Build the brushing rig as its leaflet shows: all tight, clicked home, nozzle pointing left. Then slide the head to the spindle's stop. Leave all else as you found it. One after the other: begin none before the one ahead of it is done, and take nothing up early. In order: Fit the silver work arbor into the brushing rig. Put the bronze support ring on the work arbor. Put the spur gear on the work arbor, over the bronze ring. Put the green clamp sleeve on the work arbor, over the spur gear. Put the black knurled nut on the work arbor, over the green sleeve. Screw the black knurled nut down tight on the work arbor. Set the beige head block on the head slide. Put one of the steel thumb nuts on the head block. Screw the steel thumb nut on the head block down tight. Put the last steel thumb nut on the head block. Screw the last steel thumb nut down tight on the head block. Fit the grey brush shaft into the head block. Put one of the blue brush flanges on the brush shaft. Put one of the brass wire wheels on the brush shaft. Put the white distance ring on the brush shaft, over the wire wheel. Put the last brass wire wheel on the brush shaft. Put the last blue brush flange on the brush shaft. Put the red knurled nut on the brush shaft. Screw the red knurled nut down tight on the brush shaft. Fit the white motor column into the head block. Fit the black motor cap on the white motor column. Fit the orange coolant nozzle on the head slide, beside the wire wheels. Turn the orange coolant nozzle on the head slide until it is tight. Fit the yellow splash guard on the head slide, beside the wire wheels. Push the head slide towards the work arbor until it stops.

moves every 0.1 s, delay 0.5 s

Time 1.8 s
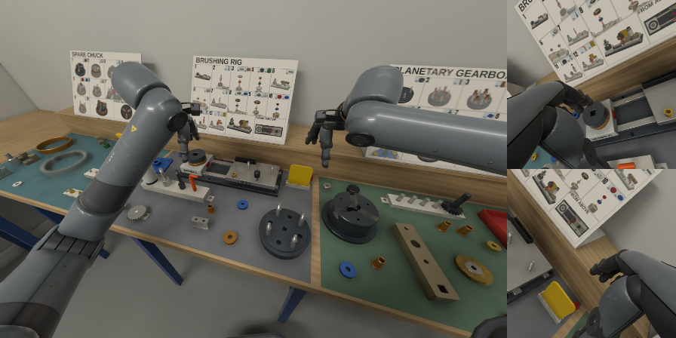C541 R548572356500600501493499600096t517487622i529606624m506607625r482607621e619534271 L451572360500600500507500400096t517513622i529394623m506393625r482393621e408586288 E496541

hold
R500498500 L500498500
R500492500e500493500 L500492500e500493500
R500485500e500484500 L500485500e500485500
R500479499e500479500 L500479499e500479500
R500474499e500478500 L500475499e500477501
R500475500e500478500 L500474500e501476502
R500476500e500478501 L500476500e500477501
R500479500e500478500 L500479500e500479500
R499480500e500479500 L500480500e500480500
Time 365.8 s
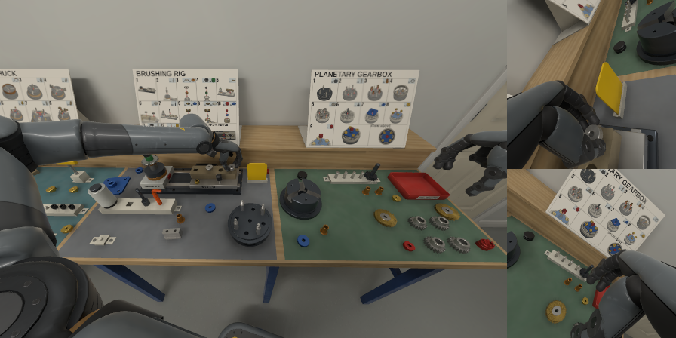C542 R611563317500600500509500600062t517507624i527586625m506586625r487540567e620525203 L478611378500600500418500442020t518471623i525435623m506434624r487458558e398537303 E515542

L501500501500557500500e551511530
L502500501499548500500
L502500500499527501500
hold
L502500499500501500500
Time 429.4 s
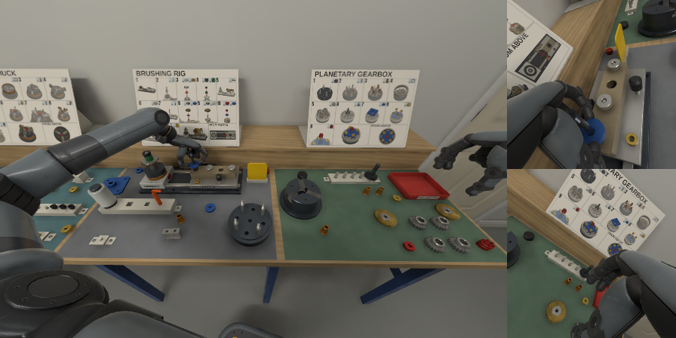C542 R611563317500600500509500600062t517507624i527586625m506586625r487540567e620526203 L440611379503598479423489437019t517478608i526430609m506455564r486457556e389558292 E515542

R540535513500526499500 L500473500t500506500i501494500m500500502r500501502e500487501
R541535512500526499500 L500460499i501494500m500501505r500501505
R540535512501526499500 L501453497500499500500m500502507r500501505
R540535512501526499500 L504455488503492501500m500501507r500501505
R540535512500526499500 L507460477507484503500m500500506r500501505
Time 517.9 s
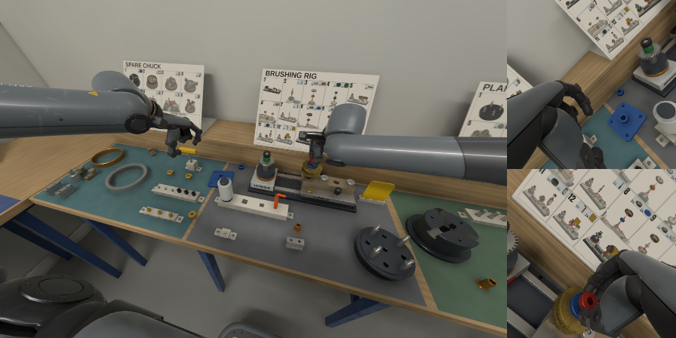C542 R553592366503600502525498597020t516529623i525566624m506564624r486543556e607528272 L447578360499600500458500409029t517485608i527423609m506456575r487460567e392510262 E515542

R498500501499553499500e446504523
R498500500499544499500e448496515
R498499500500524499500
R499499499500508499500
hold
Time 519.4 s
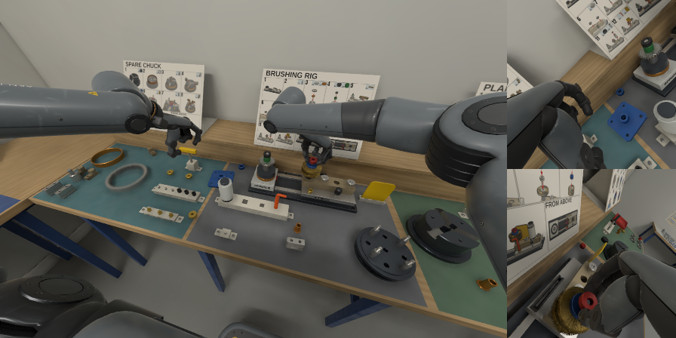C542 R552592367501600499599499485020t517529623i525567624m506564624r486543556e570528293 L447578360500600500458500409029t517485608i527423609m506456575r487460567e392510262 E515542

R501500500500444501500i500503500r500499505
R500500500500444501500r500499505e537502471
R500500500500445501500r500499505
R500499500500450501500r500499505
R500499500500455501500r500499504
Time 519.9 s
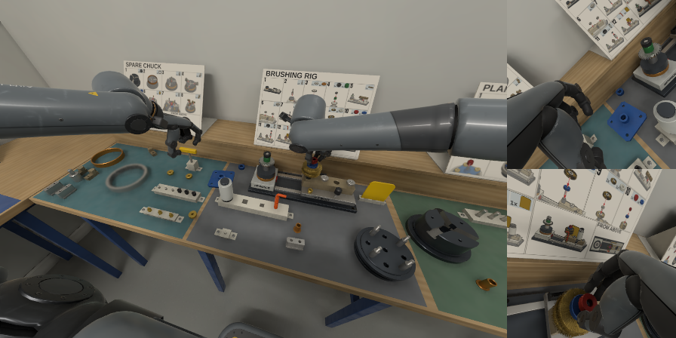C542 R553592368500600500577500564027t517525624i526570624m506568624r486543556e588521284 L447578360500600500458500409029t517485608i527423609m506456575r487460567e392510262 E515542

R501500501500459501500r500499503e509505493
R501500501500461501500
R500499501500463501500e505523506
R499500500500461501500e505539511
R500500500499456501500e499547516
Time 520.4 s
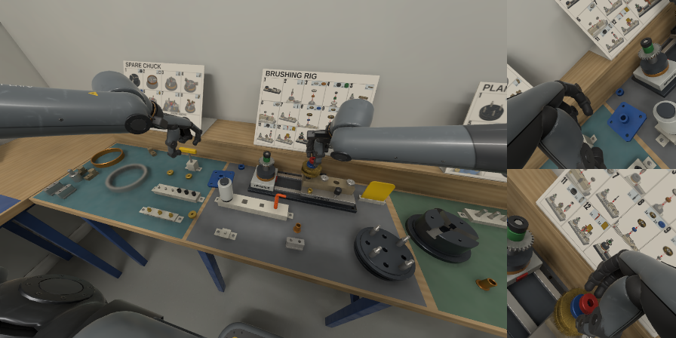C542 R553592367501600499490501599035t517521624i526572624m506573624r487541565e605523271 L447578360500600500458500409029t517485608i527423609m506456575r487460567e392510262 E515542

R502500500499452501500t500503500i500498500m500498500
R501501500499448501500t500505500i499492500m500493501
R499500500500449500500t500505500i500496500m500491501
R498500499499467500500t500504500i500495500m500496500
R499500499499492500500t500501500i500496500m500496500
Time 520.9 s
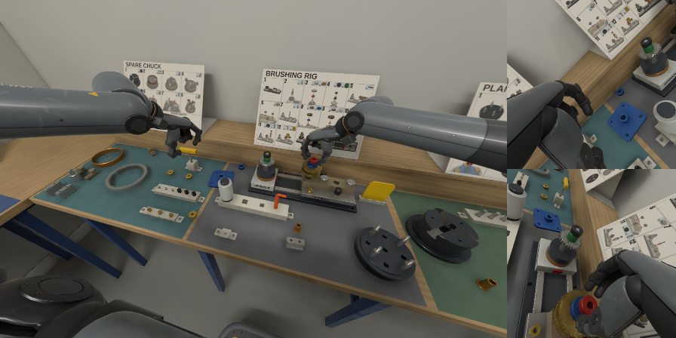C542 R553591367501600500426500567035t517521624i526572624m506573624r487540567e609532271 L447578360500600500458500409029t517485608i527423609m506456575r487460567e392510262 E515542

R501500499499522499500t500504499i500498500m500499499r500500499e518494487
R502501499500543499500t501510498i500497499m500496498r500500497
R501500499500549500500t502516496i500494498m500494497e533481467
R500500499500548500500t502514497r500500497e522472472
R499500500500545500500t502514497i499492498m500492498r500500497
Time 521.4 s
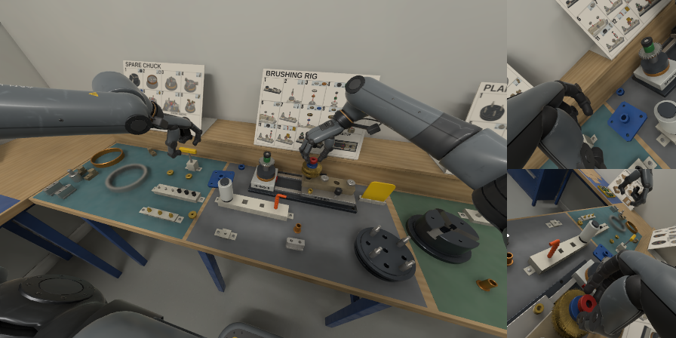C542 R553592367499600500400499499025t517525624i525567625m506565625r487540567e597546285 L447578360499600500458500409029t517485608i527423609m506456575r487460567e392510262 E515542

R498500500501543500500r500500497
R499500500501541500500t502514496r500500497
R500500500501541500500t503515496r500500497e496480497
R500500500501542500500
R499500500500545499500m500493497r500501498
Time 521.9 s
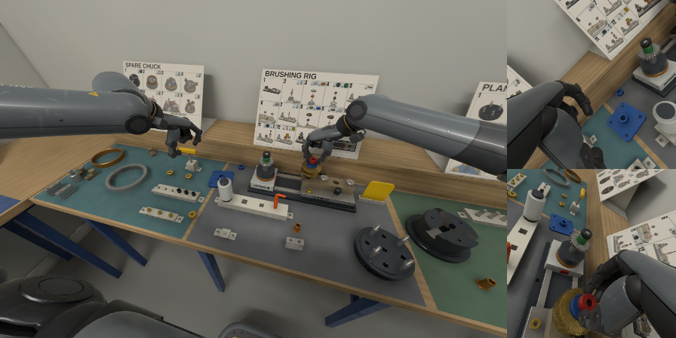C542 R553592367501600499426501567020t516528623i525565624m506564624r487540563e608538274 L447578360499600500458500409029t517485608i527423609m506456575r487460567e392510262 E515542

R499500500500550499500e481494518
R500500501501554499500
R500500501501556499500r500501499e465495529
R500500501500557499500
R500500501500557498500
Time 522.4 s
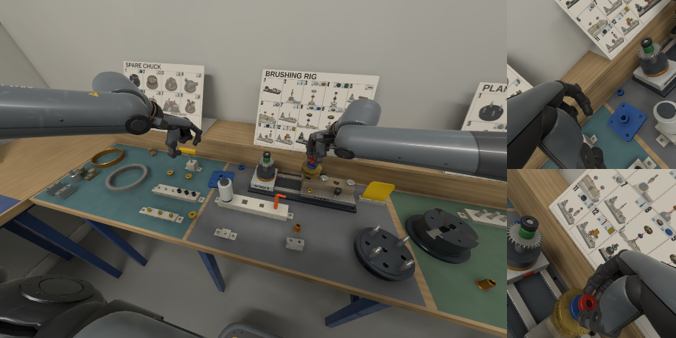C542 R553592367500600499493501600020t516527623i525565624m506563624r487540559e609528270 L447578360499600500458500409029t517485608i527423609m506456575r487460567e392510262 E515542

R500500501500557498500e453508529
R501500500500557498500
R500500500500551499500e452506520
R500500500500531499500
hold
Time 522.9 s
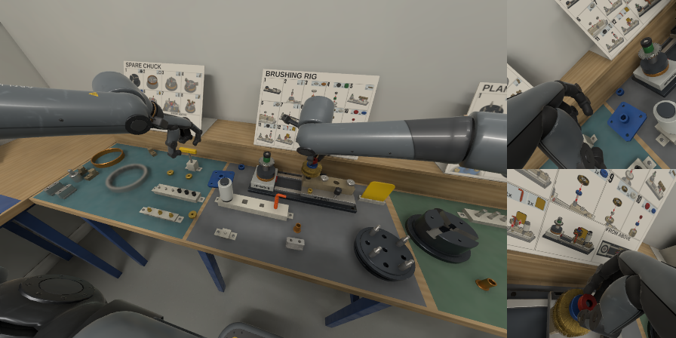C542 R553592368499600500581501559020t517527623i525565624m506563624r487542557e595526282 L447578360499600500458500409029t517485608i527423609m506456575r487460567e392510262 E515542

R501500499500502499500
hold
R500500500
Rt501510498i500495499m500496499r500501499
Rt500503500i500498500m500499500r500500499
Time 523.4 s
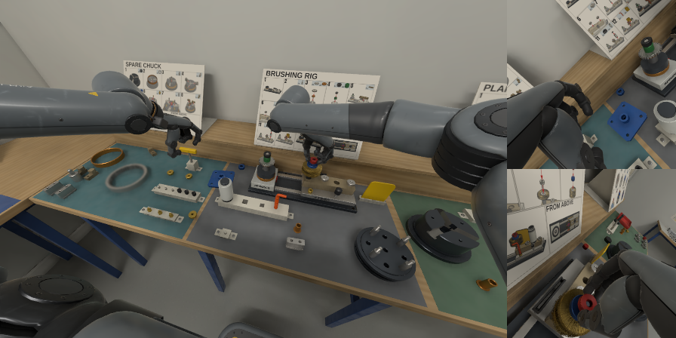C542 R554592367499600500599500484020t517527623i525565624m506563624r487542557e573529293 L447578360499600500458500409029t517485608i527423609m506456575r487460567e392510262 E515542

R501500500500494500500t500499500i500501500m500501500r500499500
R501500501500474500500t500499500i500501500r500499501e520488490
R501500501500455501500t500498500i500502500m500502500
R501500500500446501500t500498500i500502500m500503500e543483476
R500500499500444501500t500494500i501506500m500508500r500500502
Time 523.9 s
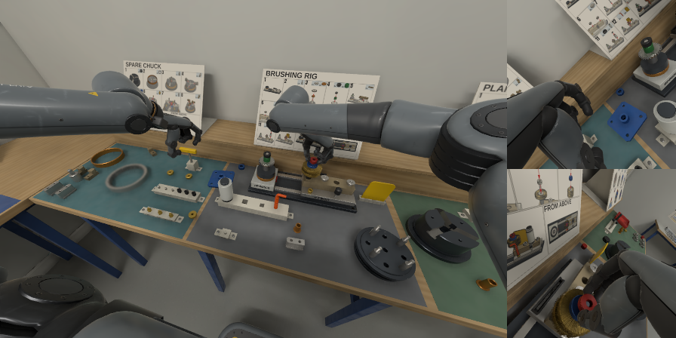C542 R553592367500600500599500484021t517527623i525565625m506563624r486543557e572530293 L447578360500600500458500409029t517485608i527423609m506456575r487460567e392510262 E515542

R499499499500443500500r500499505
R499500499500444501500t500497500r500499505e541500470
R500500500500444501500i500502500r500499506
R500500500500445501500t500501500e530505474
R500499500500450501500r500500503
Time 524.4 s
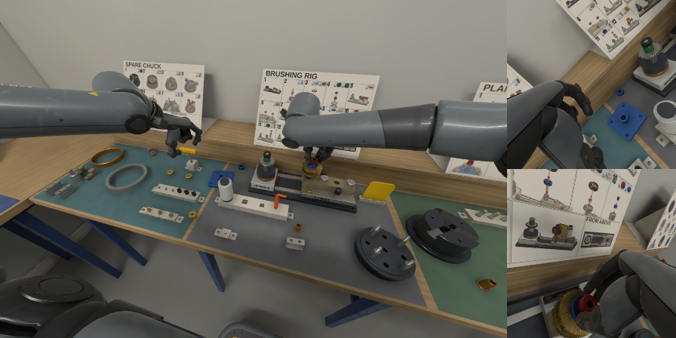C542 R553592368500600500588500548027t517524624i525568625m506567625r487542557e585524287 L447578360500600500458500409029t517485608i527423609m506456575r487460567e392510262 E515542

R500499500500455502500r500500502
R500499500500458502500
R501499501500460501500
R500500501500461501500e504524506
R499500501500459501500e502541513
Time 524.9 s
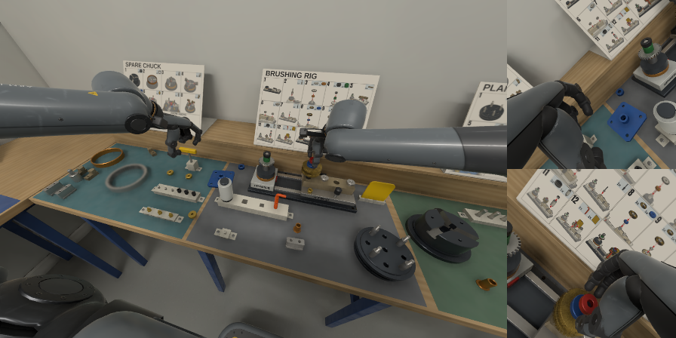C542 R553592367501600499504501600036t517520624i526573625m506573625r487540565e604524273 L447578360500600500458500409029t517485608i527423609m506456575r487460567e392510262 E515542

R501500500500455501500e495545518
R502500500499451501500t500505500i500495500m500496500
R501500500499447500500t500506500m500495500
R499500499500453500500i499494500m500495500
R498500499499474500500t500505500i499494500m500495500
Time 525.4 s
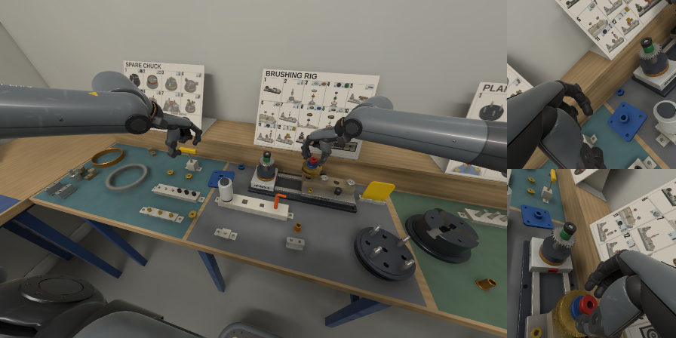C542 R553592367501600500434501575036t517521624i526573625m506573625r487540567e609531271 L447578360500600500458500409029t517485608i527423609m506456575r487460567e392510262 E515542

R499500499499501500500t500499500m500495500
R501499499500529499500t500503499i500499499m500499499e525491481
R502500499500547499500t501509498i500498499m500499499r500500498
R501500499500550500500t502515496i500496498m500497498r500500497e530478469
R499500500500548500500t502515496i500494498m500494498
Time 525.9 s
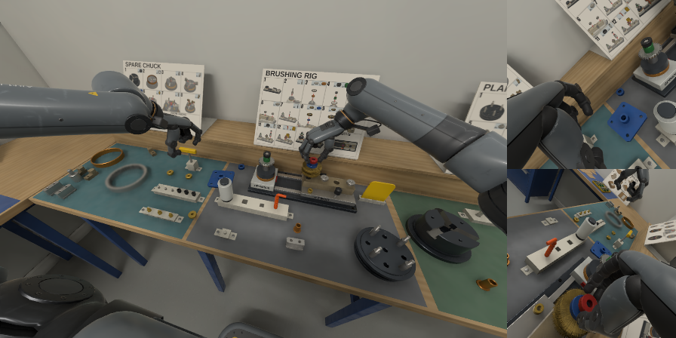C542 R553592367500600501400500500026t517525624i525567625m506568625r487540567e598547284 L447578360499600500458500409029t517485608i527423609m506456575r487460567e392510262 E515542

R499500501501546500500t502514496i499492498m500492497r500500497e512473480
R499499501501544500500r500500497
R500499500501542500500e499480494
R500500501501542500500r500500497
R500500501501543500500e491491507
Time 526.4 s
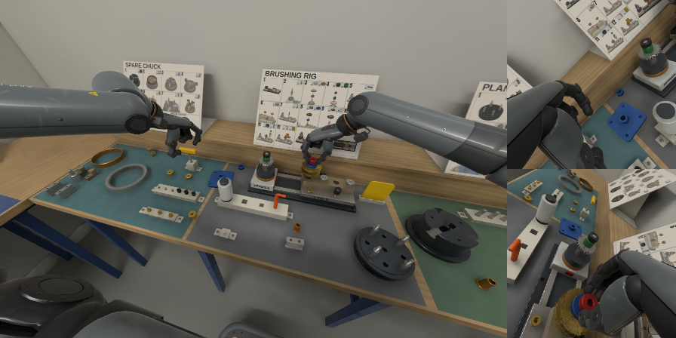C542 R553592367501600499419501558021t517528623i525566624m506566624r487540564e607542276 L447578360499600500458500409029t517485608i527423609m506456575r487460567e392510262 E515542

R500500501500547500500
R500500501500552499500m500493498r500501498
R501500501500555499500e470495527
R501500501501557499500
R501500500500557499500r500501499e459500530
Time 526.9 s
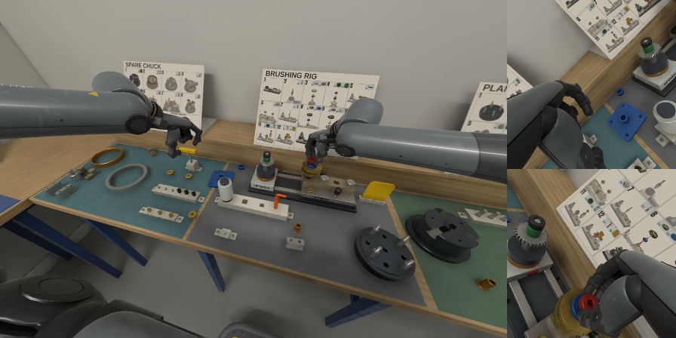C542 R553592367500600499485501599020t516528623i525565624m506565624r487540560e610531270 L447578360499600500458500409029t517485608i527423609m506456575r487460567e392510262 E515542

R501500500499557499500
R501500500499557499500
R500501499499556499500e448504523
R500500498499542499500e456495514
R499499498500520499500
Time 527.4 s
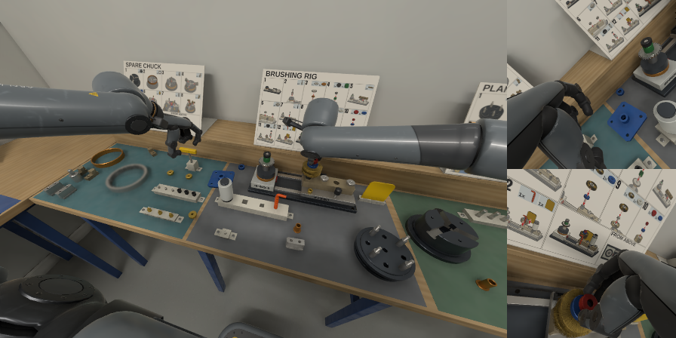C542 R553592368499600501574500567020t516528623i525565624m506565624r487541558e597528281 L447578360499600500458500409029t517485608i527423609m506456575r487460567e392510262 E515542

hold
Rt502509498i500495499m500496498r500501499
hold
hold
R500500500t501507499i500497499m500497499
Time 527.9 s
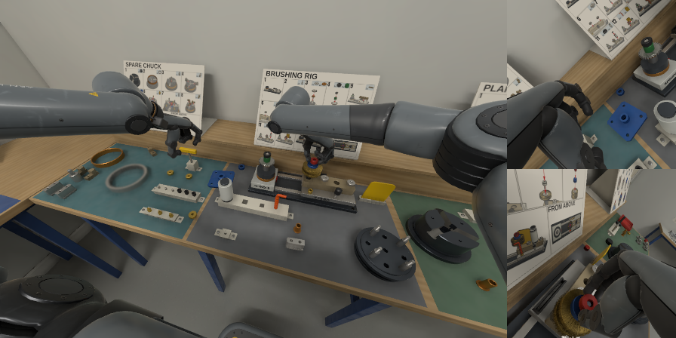C542 R554592367500600500599500484020t516528623i525565624m506565624r487542557e574530293 L447579360499600500458500409029t517485608i527423609m506456575r487460567e392510262 E515542

R501500500499496500500t500502500i500499500m500499500
R501500500499476500500t500499500i500501500m500501500
R501500500500456501500t500499500i500501500e536485483
R500500499500446501500t500498500i500502500m500502500
R500500499500444501500t500498500i500503500m500503500e544488473
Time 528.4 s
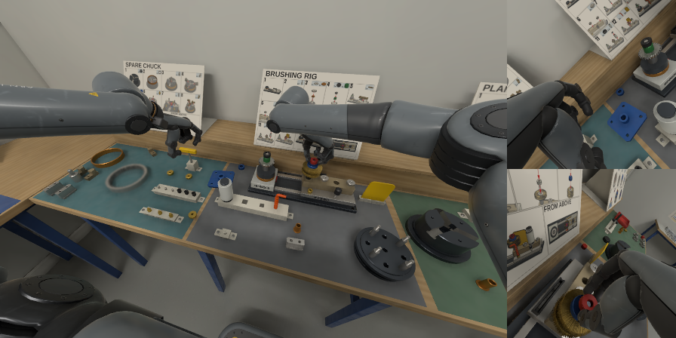C542 R553592367500600500599500483021t517528623i525565625m506565624r486543556e572530293 L447578360499600500458500409029t517485608i527423609m506456575r487460567e392510262 E515542

R500500499500444501500t500495500i501506500m500506500r500499502
R499500500500444501500t500495500r500499505e541498470
R499501499500443501500i500504500r500499505
R499500499500444501500t500499500r500499505
R500499499500449501500r500499505e522504479
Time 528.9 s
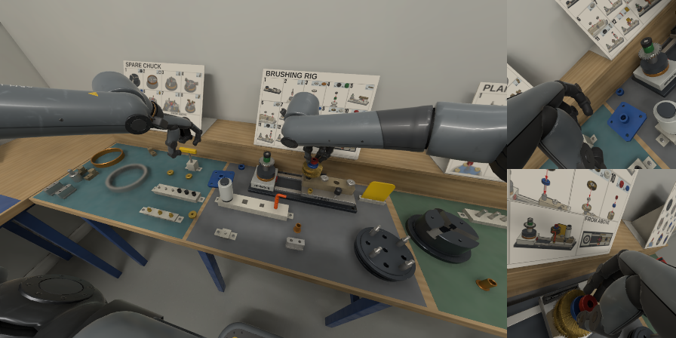C542 R553592368500600500589500546025t517525624i525567625m506567624r486543556e585525287 L447578360500600500458500409029t517485608i527423609m506456575r487460567e392510262 E515542

R500499500501454501500r500499504
R500499500501457502500r500499503
R500500501500459501500
R500500501500461501500e504524506
R499499500499460501500e502540513
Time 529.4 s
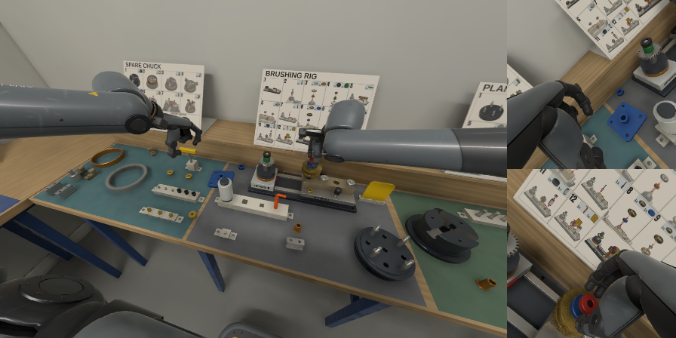C542 R553592367501600499506501600036t517520624i526573625m506573624r487541562e604525273 L447578360500600500458500409029t517485608i527423609m506456575r487460567e392510262 E515542

R500500499499455501500e495544518
R501500500500451501500t500504500i500496500m500497500
R500500500500447501500t500505500i500495500m500491500
R499500499499452500500t500505500i500495500m500496500
R498500499499472500500t500505500i500495500m500495500
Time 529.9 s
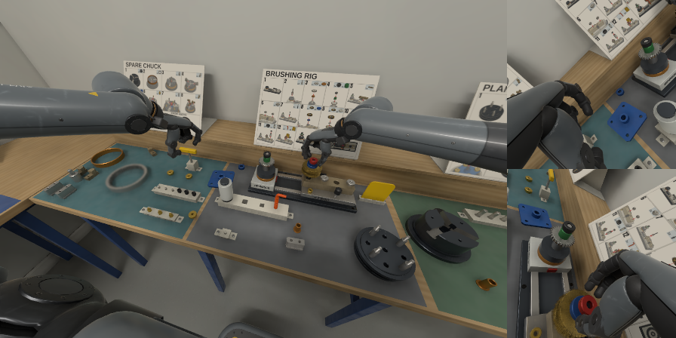C542 R553592367501600500435500576036t517520624i526573625m506573624r487540566e609531270 L447578360500600500458500409029t517485608i527423609m506456575r487460567e392510262 E515542

R499500500499498500500t500499500i500495500m500497500
R501499500499526499500t500503500i500499500m500499500
R502500499500545499500t501508498i500498499m500497499r500500498e536487468
R501500499501550500500t501515496i500496498m500495498r500500497
R500500499500549500500t502515496i500494498e522472472
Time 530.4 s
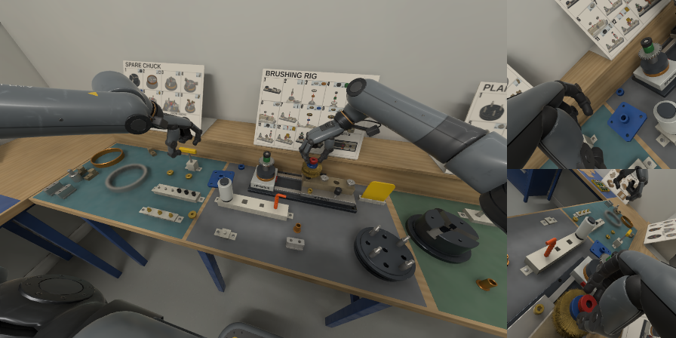C542 R553592367500600501400500500026t517525624i525568625m506567624r487540566e599547283 L447578360499600500458500409029t517485608i527423609m506456575r487460567e392510262 E515542

R499500500500546500500t502514496i499492498m500492497r500500497
R499499501501543500500r500500497
R499499500501542500500e500480493
R500500500501543500500r500500497
R500500501501544500500e492490506
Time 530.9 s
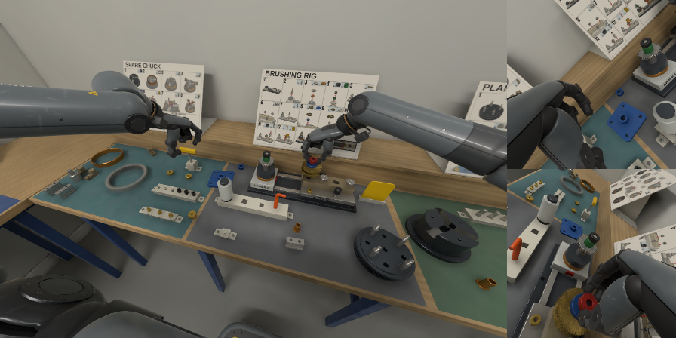C542 R553592368501600500418501557021t516528623i525566624m506565624r487540564e607543276 L447578360499600500458500409029t517485608i527423609m506456575r487460567e392510262 E515542

R499500501501547500500
R500500501500551499500r500501498
R500500501500555499500e470495527
R501500501500557499500
R501499501500557498500t502515496r500501499
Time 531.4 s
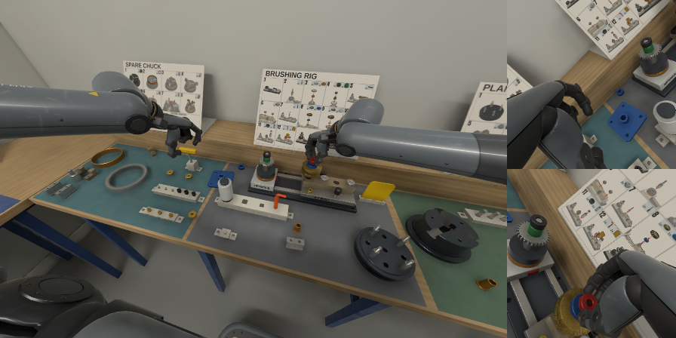C542 R553592367500600499484501599020t517528623i525565624m506564624r487540560e610531270 L447578360499600500458500409029t517485608i527423609m506456575r487460567e392510262 E515542

R501499501500556498500e455503530
R501500501500557498500
R501500500500557498500e448504523
R500500499500544499500e456497515
R499499499500522499500
